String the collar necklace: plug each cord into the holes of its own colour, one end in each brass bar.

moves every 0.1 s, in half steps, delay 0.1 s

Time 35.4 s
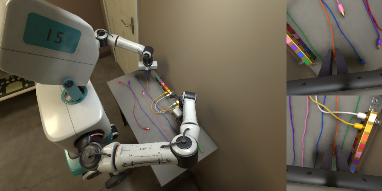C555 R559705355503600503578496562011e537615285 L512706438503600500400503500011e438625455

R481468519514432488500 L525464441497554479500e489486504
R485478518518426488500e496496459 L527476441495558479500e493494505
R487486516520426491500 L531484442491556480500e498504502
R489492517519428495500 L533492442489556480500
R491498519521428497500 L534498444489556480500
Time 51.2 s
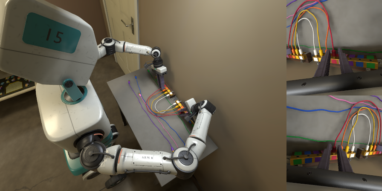C555 R565704366479590537456457579024e538630279 L537704417521590463456543579024e449636448

hold
R501496496 L496496499
R497482477498502498500 L478480501502494500500
R495466453496508497500e493470450 L458462500506486503500
R495460422492524497500e484462419 L440458493509464507500
R496466400486538496500e474460403 L429464486512442512500
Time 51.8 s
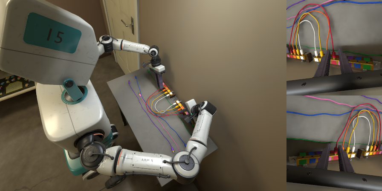C555 R564700361481591537458459581024e538627273 L533700417522591465452541577024e444633452

R500476389482548495500 L428476481514432514500
R503484385480552497500 L430486480512430518500
R507490384480554499500 L436494481509430522500
R507496384478556501500 L440498481507430521500
R507502384477558503500 L442502479505428521500e517464482
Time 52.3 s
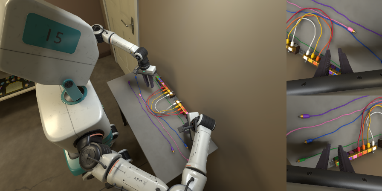C555 R565694329501597525502475597024e527620245 L513694412521598493408522533024e435617455

R509506384477560505500 L445508478501428522500
R511514386476564509500 L449514478499430522500
R509522394476562511500e485500480 L454520481497434522500
R507526422482548510500 L468524487496448516500
R503526454489530506500 L481526493497468510500
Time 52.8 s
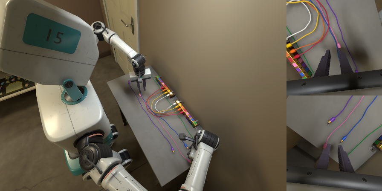C555 R567697301503600505551494586024e521622237 L500697407505600501403505475024e439614452

R501518478493514503500 L490518497497486506500
R501506494 L498506498500496502500
R500500500500500500500
hold
R500504502 L500504500
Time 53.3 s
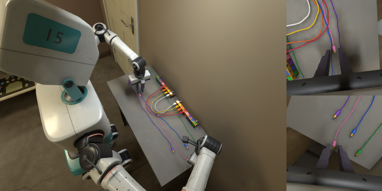C555 R567700295500600500563500578024e521622236 L497700406500600500408500461024e441615452

R497524504500502500500 L498522498500498500500
R495544503500504500500 L495540493500496500500
R498548502 L495546495500496500500
R500540500 L498542498
R500526500 L500528500
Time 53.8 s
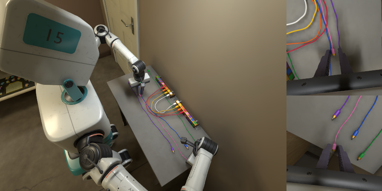C555 R567709295500600500565500576024e522625237 L496708405500600501409500459024e442620452

R500514500 L500514500
L500504500
hold
R500500500500500500476 L500500500500500500476
hold
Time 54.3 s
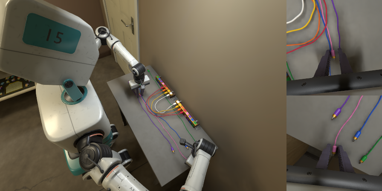C555 R566712295500600500565500576024e522625237 L497711405500600500409500459024e443621452

hold
hold
hold
hold
hold
hold
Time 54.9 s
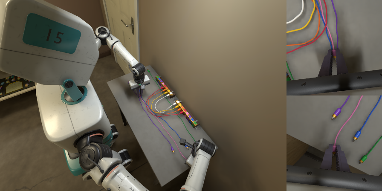C555 R566712295500600500565500576011e522625237 L497711405500600500409500459011e443621452

R494478515502496498500 L507470497500506498500
R487456534505486497500 L515438496501516496500e495464495
R481450560509466493500 L524430501502540488500
R480458584515448492500 L535440509505562482500
R482470598519440493500e513486520 L540458516503572480500
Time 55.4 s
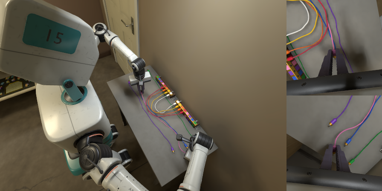C555 R563703305503600505550494587011e522623238 L500700405506600501402507479011e441615451

R485482601523438493500e518488529 L543474521499574478500
R489490603525438496500e520494531 L545490525495574477500
R491494604525438498500 L545498527493574479500
R495500604524438501500 L549506527491576480500
R499506605524438503500 L552514530489576480500
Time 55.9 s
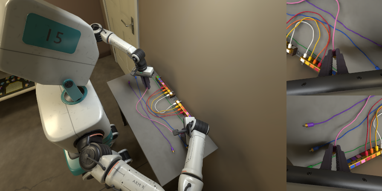C555 R560700335495596529488471595011e530622250 L514695412524596484419528551011e432621458

R507512606521440505500 L562524533486576482500e512580502
R514518601519448505500 L568532534484570484500e539600483
R519520578512468504500 L556538528489546490500e544580474
R521518548506488501500 L544532519497520495500e540542474
R513506520 L525516510
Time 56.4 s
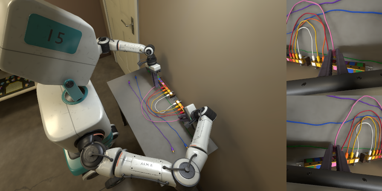C555 R563704358478590537456457579011e537628272 L529703420520590462455543578011e441640454

R505504505500500498500
hold
L500500500
L502500500
R508500501 L510500503
